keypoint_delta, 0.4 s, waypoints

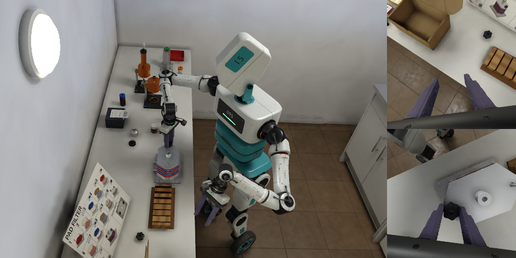R -39 1424 1405, 0 100 0, -50 0 -87, 37. L 137 1348 874, -31 91 -27, -67 0 74, 60. Base. Camera 1553, 5 68 73, 100 -7 0

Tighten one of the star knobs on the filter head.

R500500500489500462512500538 L499500500 B500500500
